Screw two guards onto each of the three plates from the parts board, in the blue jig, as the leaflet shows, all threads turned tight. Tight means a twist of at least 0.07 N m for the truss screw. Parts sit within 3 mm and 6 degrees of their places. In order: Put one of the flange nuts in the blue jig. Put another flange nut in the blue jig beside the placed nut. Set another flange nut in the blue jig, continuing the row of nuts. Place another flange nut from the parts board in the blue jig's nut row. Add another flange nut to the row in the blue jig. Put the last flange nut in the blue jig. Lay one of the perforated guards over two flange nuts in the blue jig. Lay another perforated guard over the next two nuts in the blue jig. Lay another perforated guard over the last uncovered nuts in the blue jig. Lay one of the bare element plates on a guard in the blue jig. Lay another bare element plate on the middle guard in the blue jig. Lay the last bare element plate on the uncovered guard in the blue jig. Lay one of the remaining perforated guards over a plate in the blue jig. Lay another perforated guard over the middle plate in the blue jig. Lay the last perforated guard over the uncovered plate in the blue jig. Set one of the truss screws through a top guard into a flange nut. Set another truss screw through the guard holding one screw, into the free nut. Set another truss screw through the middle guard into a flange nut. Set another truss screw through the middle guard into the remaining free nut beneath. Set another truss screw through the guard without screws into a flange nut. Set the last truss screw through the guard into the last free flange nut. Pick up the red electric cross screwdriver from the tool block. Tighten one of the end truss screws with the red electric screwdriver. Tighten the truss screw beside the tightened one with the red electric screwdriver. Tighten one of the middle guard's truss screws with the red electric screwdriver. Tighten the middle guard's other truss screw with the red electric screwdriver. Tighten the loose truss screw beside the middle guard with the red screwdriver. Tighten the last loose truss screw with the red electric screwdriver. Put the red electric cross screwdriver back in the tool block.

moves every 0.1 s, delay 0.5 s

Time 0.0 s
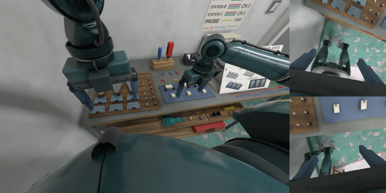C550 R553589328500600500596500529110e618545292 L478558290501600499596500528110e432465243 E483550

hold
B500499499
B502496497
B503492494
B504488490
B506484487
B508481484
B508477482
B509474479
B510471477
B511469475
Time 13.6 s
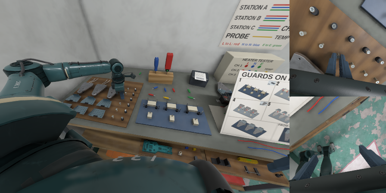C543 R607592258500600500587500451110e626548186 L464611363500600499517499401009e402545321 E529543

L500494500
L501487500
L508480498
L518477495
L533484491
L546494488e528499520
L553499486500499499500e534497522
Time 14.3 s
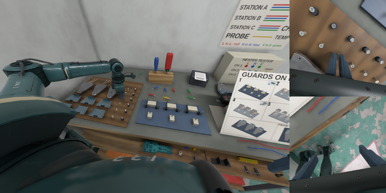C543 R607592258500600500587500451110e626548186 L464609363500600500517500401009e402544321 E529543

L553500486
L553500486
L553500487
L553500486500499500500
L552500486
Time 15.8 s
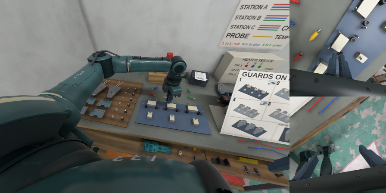C543 R607591258500600500587500451110e626548186 L539602342500600499520499402009e467544338 E529543

L536505491501500499500
L521510495
L509508499
hold
hold
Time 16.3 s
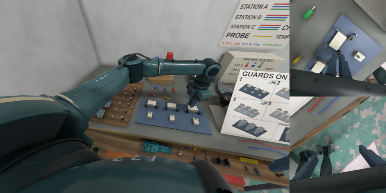C543 R607591258500600500587500451110e626548186 L568601334499600499521499402009e496543325 E529543

hold
hold
L499504499
L498509497
L499512497
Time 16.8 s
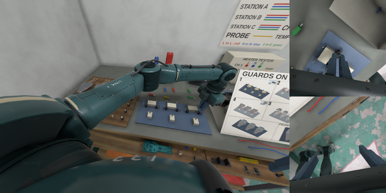C543 R607591258500600500587500451110e626548186 L576604332500600499520499402009e502545321 E529543

L500512499
L500509500
L500505500500500500504
hold
hold
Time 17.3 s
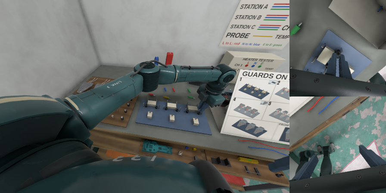C543 R607591258500600500587500451110e626548186 L576606331500600500521500402009e501547321 E529543

hold
hold
L500497500
L500495500500500500494
hold
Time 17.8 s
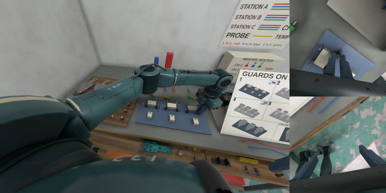C543 R607591258500600500587500451110e626548186 L576610331500600500521499402013e501548321 E529543

hold
hold
hold
L500503500
L500506500
L500505500
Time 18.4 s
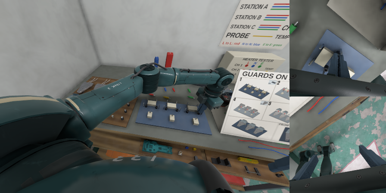C543 R607591258500600500587500451110e626548186 L576608331500600500521499402003e501548321 E529543

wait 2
L500490500
L498480501500500500515
L488478502e488487511
L476483503e475488519
L462491506e462494525
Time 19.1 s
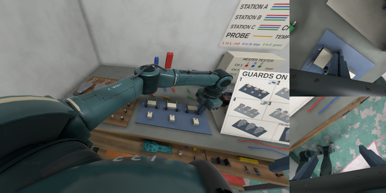C543 R607591258500600500587500451110e626548186 L576610331500600499521499402003e501549321 E529543

L451498508e450499527
Re500500500 L447500509e447499524
L446500509499501501500e446499518
L447500508
L446502508
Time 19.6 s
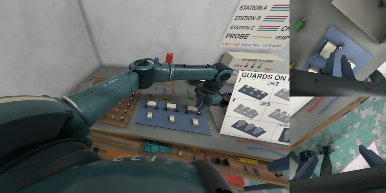C543 R607592258500600500587500451110e626548186 L566602333500600500520500402018e490545329 E529543

L446501509
L446500509500501500500
L446500509
L446501509e448496493
L446501509
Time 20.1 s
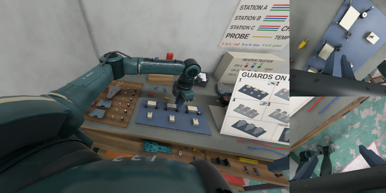C543 R607592258500600500587500451110e626548186 L539602337500600500520500402018e460544339 E529543

L446500509500501501500
L446500509
L446500509
L446501509
L446501509500501501500
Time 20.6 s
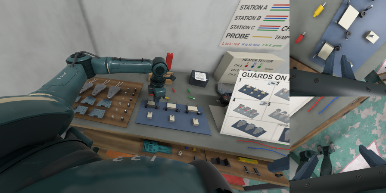C543 R607592258500600500587500451110e626548186 L509602342501600500519500402018e431544336 E529543

L449502508
L455506507
L470513505
L486517503
L496511501
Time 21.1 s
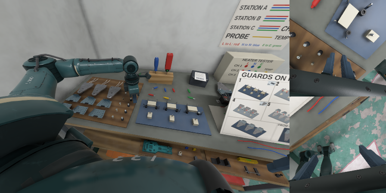C543 R607592258500600500587500451110e626548186 L479602348501600500518500402018e405543323 E529543

L499504500
hold
hold
L500505500
L500509500
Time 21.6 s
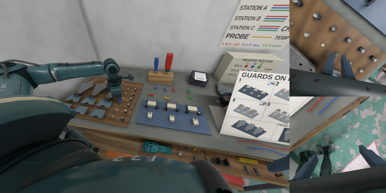C543 R607592258500600500587500451110e626548186 L463608350500600500517500401018e396544315 E529543

L500509500
L500505500
L500502500
hold
hold
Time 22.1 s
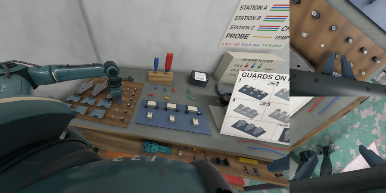C543 R607592258500600500587500451110e626548186 L462610350500600500517500401018e396544316 E529543

L500500500500500500490
hold
hold
hold
hold
L500500500500500500497
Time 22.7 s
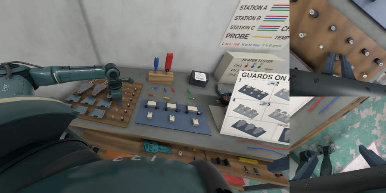C543 R607592258500600500587500451110e626548186 L462612350500600500517500401012e396544316 E529543

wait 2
L500494500
L501487500
L508480499
L517476497
L533484495e520495520
L547494493
L553499492
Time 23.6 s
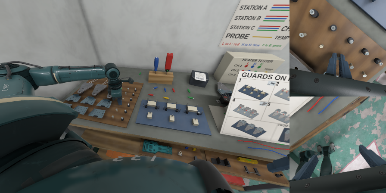C543 R607592258500600500587500451110e626548186 L462610350500600500517500401009e396544315 E529543

L553500491499499500500
L552500492
L552500492
L553500492500499499500e546501517
L553500492e549497514
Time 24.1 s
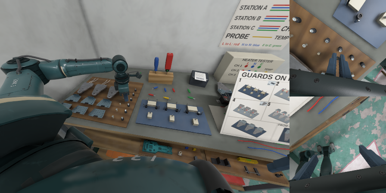C543 R607592258500600500587500451110e626548186 L479602348500600500517501401008e410543327 E529543

L553500492e549500510
Re500502501 L552500492e550502506
L552500491
L551499491501499500500
L553498492
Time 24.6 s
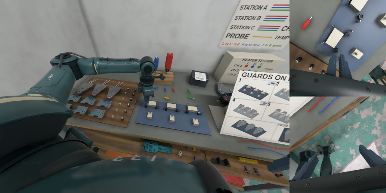C543 R607592258500600500587500451110e626548186 L508602343500600500519500402008e436544337 E529543

L552500493
L551501493
L547502493500499499500e544499485
L532508495
L517513498501500499500
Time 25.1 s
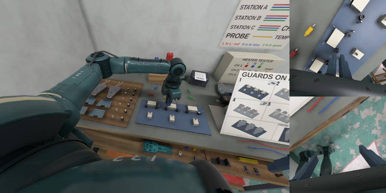C543 R607592258500600500587500451110e626548186 L537602338499600500520500402008e465544338 E529543

L506511500
hold
hold
hold
hold
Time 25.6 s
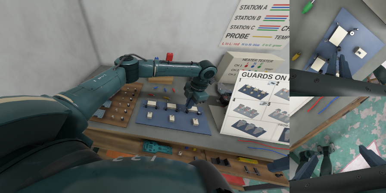C543 R607592258500600500587500451110e626548186 L560604334500600500521500402008e486546331 E529543

L500501500
L500503500
L500508500
L500511501
L500509500
L500505500500500500504
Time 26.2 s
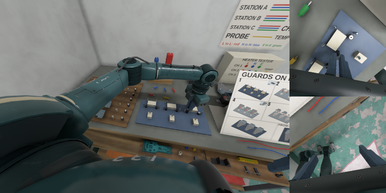C543 R607592258500600500587500451110e626548186 L561606334500600500521500402008e486546331 E529543

L500502500
hold
hold
hold
L500497500
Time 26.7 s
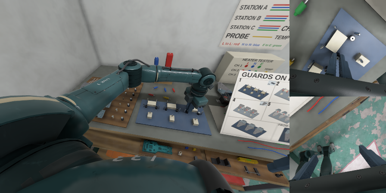C543 R607592258500600500587500451110e626548186 L561610334500600500521500402012e486549331 E529543

L500495500500500500494
L500496500
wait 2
L500501500
L500504500
L500507500
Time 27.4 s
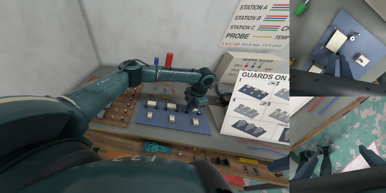C543 R607592258500600500587500451110e626548186 L561609334500600500521500402003e486548331 E529543

L500505500
hold
hold
L500490500
L498480500500500500515
L489478500
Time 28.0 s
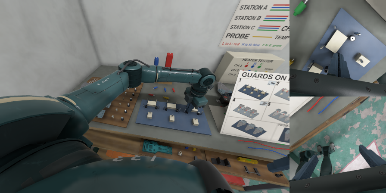C543 R607592258500600500587500451110e626548186 L561611334500600500521500402003e486549331 E529543

L476483500e476489511
L461490502e461491515
Re500500500 L450497502
L446500501499501501500
L446500501
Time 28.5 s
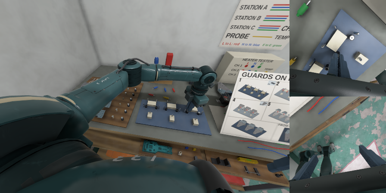C543 R607592258500600500587500451110e626548186 L560605334500600501520500402012e484546332 E529543

L445502501
L445501502
L446500502499501500500
L445500502
L445501501
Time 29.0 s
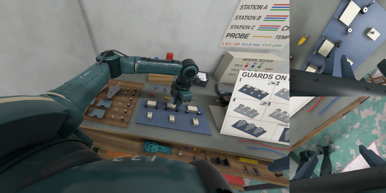C543 R607592258500600500587500451110e626548186 L536601335500600501520500402018e458543339 E529543

L445501501500501501500
L445501502
L445500502
L445500502
L446501502500501501500
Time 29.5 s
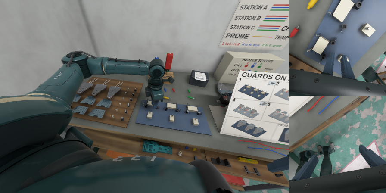C543 R607592258500600500587500451110e626548186 L503601336501600500519500402018e427544335 E529543

L449503502
L454506501
L469513501
L485518501
L495512501
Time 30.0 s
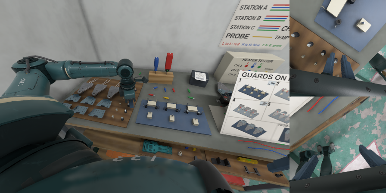C543 R607592258500600500587500451110e626548186 L476602337501600500518500402018e399543319 E529543

L499504500
hold
hold
L501504500
L500509500
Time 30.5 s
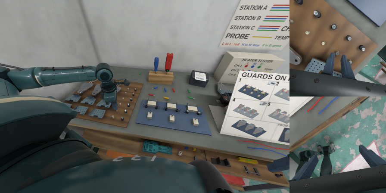C543 R607592258500600500587500451110e626548186 L458608338500600500517500401018e390542308 E529543

L500509500
L500505500
L500502500
hold
L500500500500500500490
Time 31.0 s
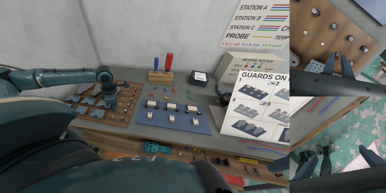C543 R607592258500600500587500451110e626548186 L458610338500600500517500401018e390543308 E529543

hold
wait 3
L500500500
hold
L500500500500500500497
hold
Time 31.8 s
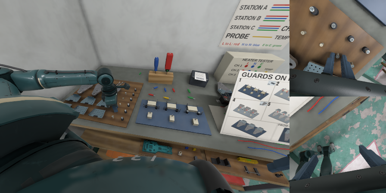C543 R607592258500600500587500451110e626548186 L458611338500600500517500401013e390543309 E529543

hold
L500494500
L501487500
L507480500
L517477500
L533484500e521499526
L547494499e535499537
L553499500499499500500
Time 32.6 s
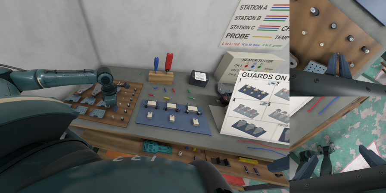C543 R607592258500600500587500451110e626548186 L459608338500600500517500401009e390543308 E529543

L552500500
L553500499
L552500499
L552500499501499499500
L553500500e550500517
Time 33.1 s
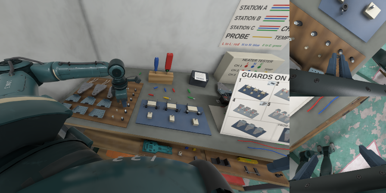C543 R607592258500600500587500451110e626548186 L478601338500600500517500402009e404542323 E529543

Re500500500 L552500500e551498513
L553500500
L552500500500499500500
L553499500
L550500499
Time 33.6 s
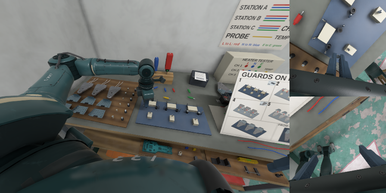C543 R607593258500600500587500451110e626548186 L507602337500600500519500402009e432545336 E529543

L547502500
L533508500
L517513500501499499500e514502497
Re500500500 L506510501e505501499
L501503501
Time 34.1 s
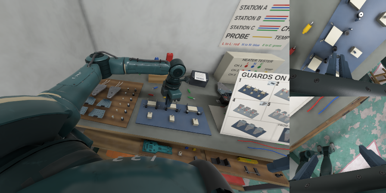C543 R607592258500600500587500451110e626548186 L536602337499600500520500402009e461545338 E529543

hold
hold
hold
hold
L500501500
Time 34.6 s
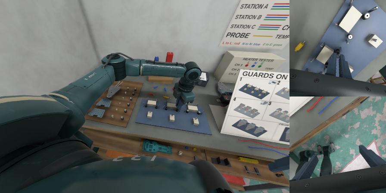C543 R607591258500600500587500451110e626547186 L546605336500600500521500402009e471546337 E529543

L500504501
L500509501
L500512500
L500509500
L500505500500500500504
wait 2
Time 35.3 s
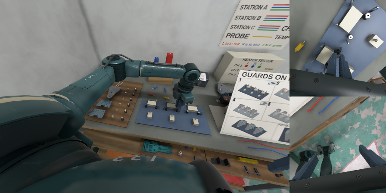C543 R607592258500600500587500451110e626548186 L546607337500600500521500402009e471547337 E529543

L500497500
L500495500500500500494
hold
hold
hold
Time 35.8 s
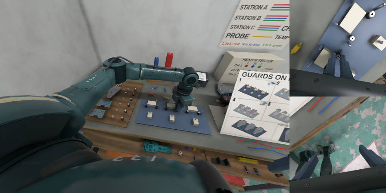C543 R607592258500600500587500451110e626548186 L546610337500600500521500402013e471548336 E529543

hold
L500504500
L500507500
L500505500
hold
hold
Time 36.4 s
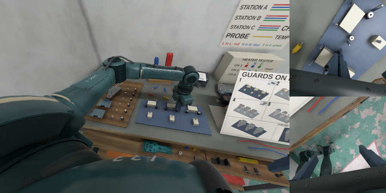C543 R607592258500600500587500451110e626548186 L546609337500600501521500402003e471548336 E529543

L500490500
L498480501500500500515
L489478504
L479483507
L465490512500501500500
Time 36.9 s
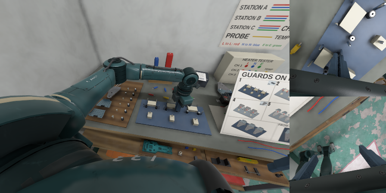C543 R607592258500600500587500451110e626548186 L546610337500600500521500402003e471548336 E529543

L454497516e457494505
L451500518
L450500518499501500500
L450500517
L450500518
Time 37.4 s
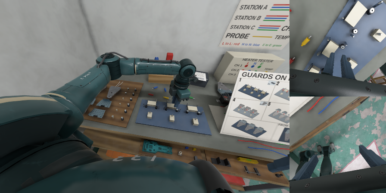C543 R607592258500600500587500451110e626548186 L537601340500600501520501402018e461545338 E529543

L450500518500501501500
L450501518e461497488
L452501519e462495486
L451500521
L454500525
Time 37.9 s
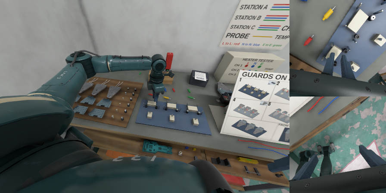C543 R607591258500600500587500451110e626547186 L509601350501600500519500402018e434544337 E529543

L457500529500501501500
L462503531
L468506530
L480513520
L491517510
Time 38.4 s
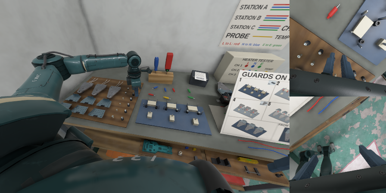C543 R607591258500600500587500451110e626547186 L480601364500600500518500402018e414543329 E529543

R500500500 L497512503
hold
L500500500
hold
hold
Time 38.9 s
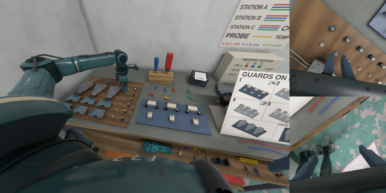C543 R607591258500600500587500451110e626547186 L468607375500600499517499401018e411544327 E529543

L500504500
L500509500
L500509499
L501506499
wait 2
L500500500500501500490
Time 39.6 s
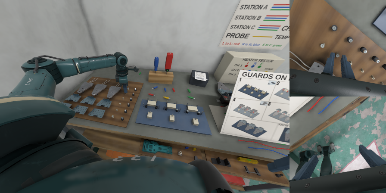C543 R607591258500600500587500451110e626548186 L468609375500600500517500401018e411545327 E529543

hold
L500500500500500500500
hold
hold
L500500500500500500497
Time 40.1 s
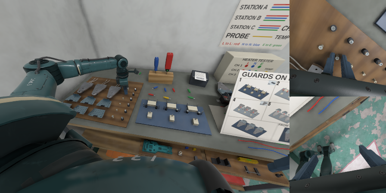C543 R607591258500600500587500451110e626548186 L468611375500600500517500401018e411546327 E529543

L500500500500500500506
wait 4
L500494500
L501487499
L505480495e499491500
L511477489
L522483479500499500500
L533494470
